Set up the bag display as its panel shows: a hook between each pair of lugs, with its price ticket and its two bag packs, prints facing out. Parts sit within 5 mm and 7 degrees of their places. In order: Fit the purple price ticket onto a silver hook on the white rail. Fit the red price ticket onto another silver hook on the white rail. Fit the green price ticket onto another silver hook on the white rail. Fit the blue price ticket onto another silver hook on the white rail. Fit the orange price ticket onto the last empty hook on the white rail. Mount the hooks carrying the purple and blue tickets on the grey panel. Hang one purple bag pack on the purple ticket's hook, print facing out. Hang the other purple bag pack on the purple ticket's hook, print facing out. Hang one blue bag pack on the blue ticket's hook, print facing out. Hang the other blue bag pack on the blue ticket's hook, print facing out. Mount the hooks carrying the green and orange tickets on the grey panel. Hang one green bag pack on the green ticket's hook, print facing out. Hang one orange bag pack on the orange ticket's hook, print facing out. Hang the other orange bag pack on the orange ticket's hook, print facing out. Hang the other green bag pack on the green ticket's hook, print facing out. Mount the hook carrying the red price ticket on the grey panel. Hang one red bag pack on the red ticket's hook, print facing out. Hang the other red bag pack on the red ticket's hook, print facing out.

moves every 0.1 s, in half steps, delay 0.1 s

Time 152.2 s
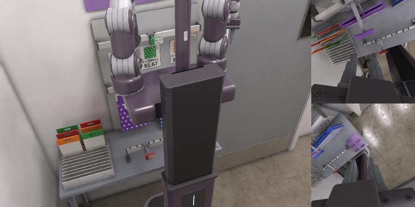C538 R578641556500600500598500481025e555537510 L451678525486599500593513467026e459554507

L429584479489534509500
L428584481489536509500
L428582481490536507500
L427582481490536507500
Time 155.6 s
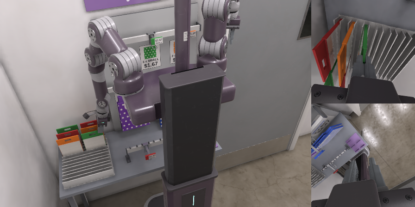C538 R578641556500600500598500481025e555537510 L402748513475597501531509405004e423624506

L501488498
L501472496
L502448494
L504432493
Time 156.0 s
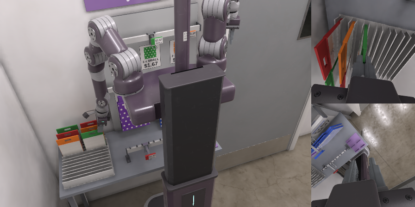C538 R578641556500600500598500481025e555537510 L402744513475597501531509405004e424618505

L509430492500494500500
L514434494500484500500
L525432499500468500500
L539428503500452500500
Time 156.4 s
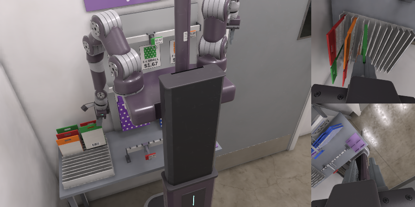C538 R578641556500600500598500481025e555537510 L404732512475597500535509407004e426607504

L550428506498440499500
L556430508498432499500
L558432509500428500500
L556432508500426500500
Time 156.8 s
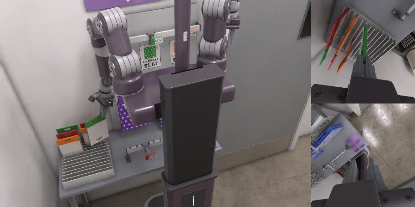C538 R578641556500600500598500481025e555537510 L415715513476596488574510433004e433588515

L556434508501428498500
L558434509502428499500
L561432512502428499500
L563428514502426499500
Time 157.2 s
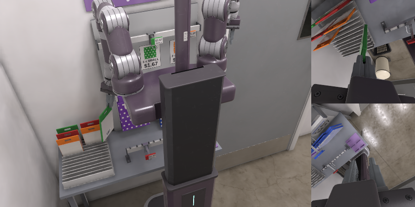C538 R578641556500600500598500481025e555537510 L426701516484597479597511479004e439574521

L564428517502428501500
L565428519502428501500
L567426520504428499500
L569426520505428497500
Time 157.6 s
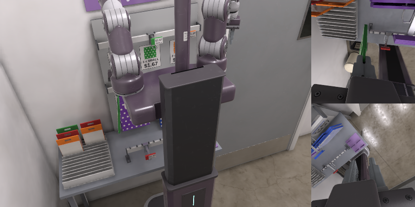C538 R578641556500600500598500481025e555537510 L438687519493597476596513524004e445563521

L569426522503428497500
L568426524503426497500
L567426526503426497500
L567426526506426495500
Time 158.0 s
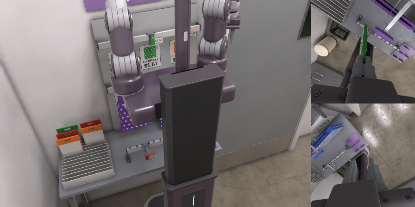C538 R578641556500600500598500481025e555537510 L454670525507598480567511574004e454549508

L567428528506428495500
L567430528506428493500
L565430527506428493500
L563430527506430493500
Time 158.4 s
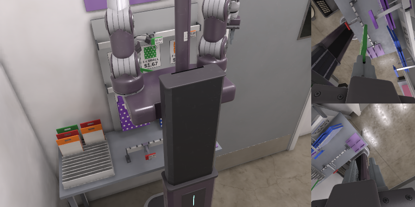C538 R578641556500600500598500481025e555537510 L466657530516598489527507596004e458543498

L561432526508434494500
L553440526509440492500
L539454518506454493500
L524470511504472495500
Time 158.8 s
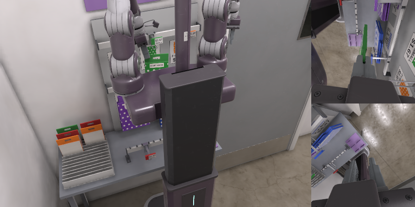C538 R579641556500600500598500481025e555537510 L479643536522597505476501597004e462538483

L511486505501486498500
hold
hold
hold
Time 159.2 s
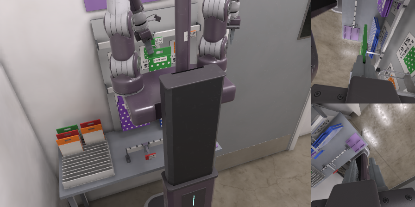C538 R578641556500600500598500481025e555537510 L482640537523597507467501595004e462537482

hold
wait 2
L497500497
hold
hold
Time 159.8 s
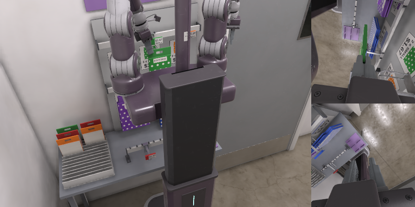C538 R578641556500600500598500481025e555537510 L481640537523597507468501595004e462537482

hold
L495498509
L489500522502502499500
L485500535
L483502543
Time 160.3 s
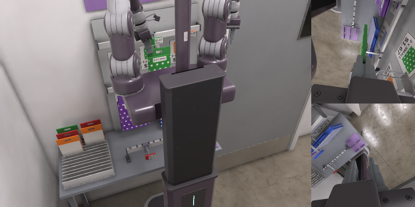C538 R579641556500600500598500481025e555537510 L480640540523597508468500595004e462538486

L482502547
L482504547
L483504543
L484504541
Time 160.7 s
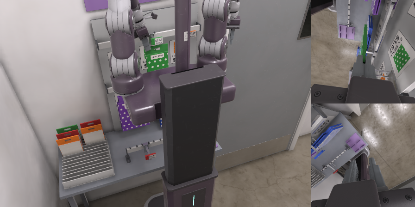C538 R578641556500600500598500481025e555537510 L477641549523597507468500595004e461540492

L484502539
L485502535
L489504522
L495508511
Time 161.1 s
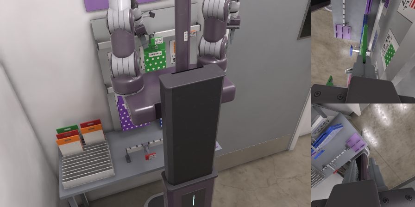C538 R578641556500600500598500481025e555537510 L474642559523597507468500595004e460543501

hold
hold
hold
hold
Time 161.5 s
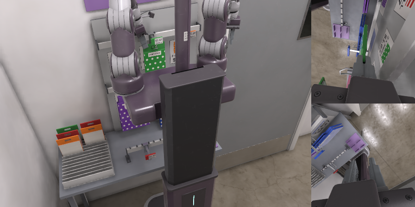C538 R578641556500600500598500481025e555537510 L474643560523597508468500595004e460544501

L499500498500500500510
L499500498500500500506
hold
hold
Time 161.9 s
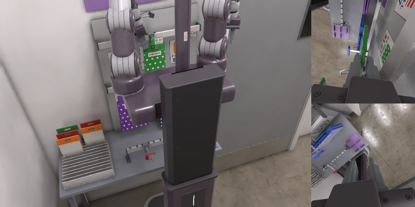C538 R578641556500600500598500481025e555537510 L474643560523597508468500595010e460544501

L499496496
L495486494
L490474493
L485464487
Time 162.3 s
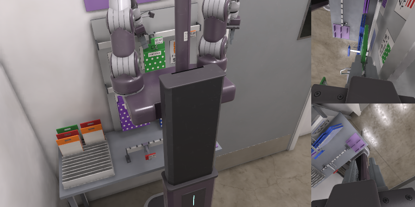C538 R578641556500600500598500481025e555537510 L474642559523597508468500595010e460543501

L486464477
L490476457
L491488437
L492494414
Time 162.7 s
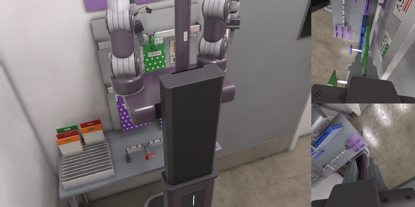C538 R578641556500600500598500481025e555537510 L471636553524597508468500595010e459539490

L492496393
L490496385
L490498386498504501516
L486506404498510501500
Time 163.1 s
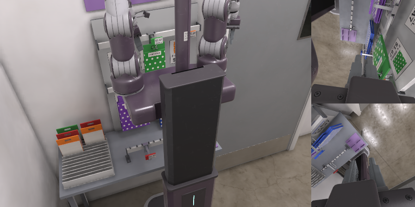C538 R578641556500600500598500481025e555537510 L469635532524597509468499595014e460536471

L479516423498516501500
L468534445496530501500
L457552462494544500500
L444570471493558502500
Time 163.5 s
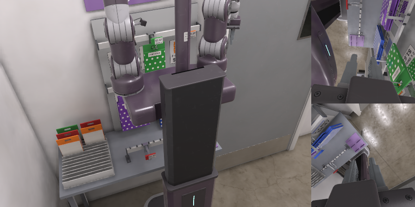C538 R579641556500600500598500481025e555537510 L464640517524597504484500599026e460537469

L435582475495568503500
L430586475495572503500
L428586477497574503500
L426584476499574504500
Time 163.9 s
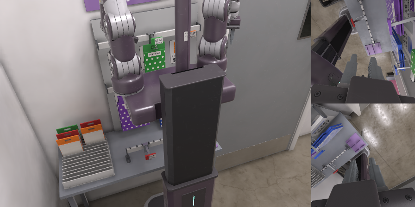C538 R578641556500600500598500481025e555537510 L452654513523597491525503597026e453540484

L425584478501572504500
L425584480503572505500
L425586480503574503500
L424584482501574502500
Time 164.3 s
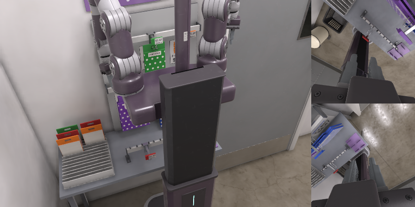C538 R578641556500600500598500481025e555537510 L435674509513597481574503567026e436553504

L422584481501574502500
L422582483501572502500
L419580485499572502500
L419578487499572502500
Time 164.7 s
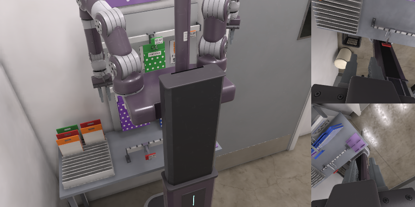C538 R578641556500600500598500481025e555537510 L419692505503597478598501521026e422569510

L419578487499574504500
L418578488498574506500
L417576490498572508500
L416576494497572510500
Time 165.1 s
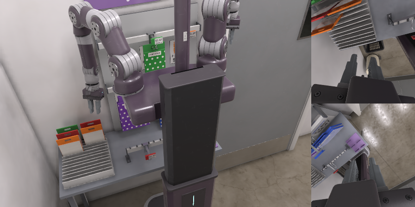C538 R578641556500600500598500481025e555537510 L402709503491597478595502469026e414586508

L416574494497572512500
L414574496496572513500
L415572498496572513500
L419566499498568514500
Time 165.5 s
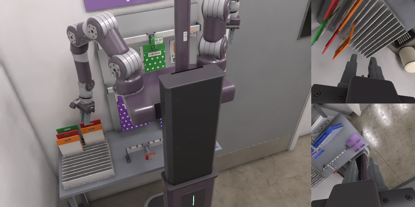C538 R578641556500600500598500481025e555537510 L387723502477596484572505431026e411600503

L428560498498560514500
L448542499499544512500
L469526499499528510500
L485512500500514506500
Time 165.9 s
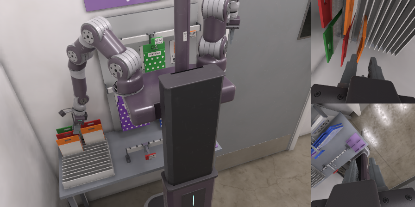C538 R578641556500600500598500481025e555537510 L371736502464593495535508407026e410617495

hold
hold
hold
hold
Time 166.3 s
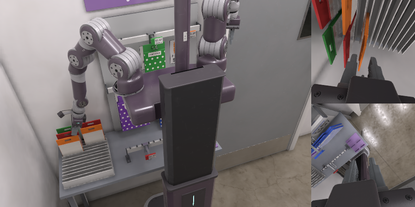C538 R578641556500600500598500481025e555537510 L370738502462593497531509405026e410618494

hold
L502498501
L504498501
hold
hold
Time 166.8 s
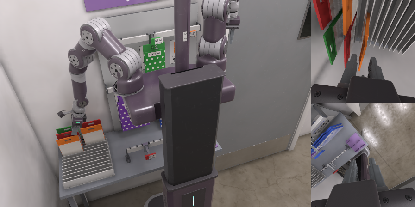C538 R578641556500600500598500481025e555537510 L370737502462593497531509405026e411618494

hold
L500510500
L502524501502502501500
L502536501
L501542502
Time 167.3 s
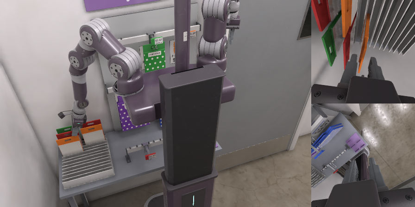C538 R578641556500600500598500481025e555537510 L370740503462593497530509405026e411620494

L499538502
L499528502500500500474
L502514501
L502502501502500501500
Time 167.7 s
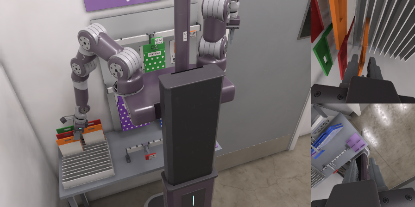C538 R578641556500600500598500481025e555537510 L370748503462593497530510405007e410628494

hold
L502500499
L501490498
L501474498
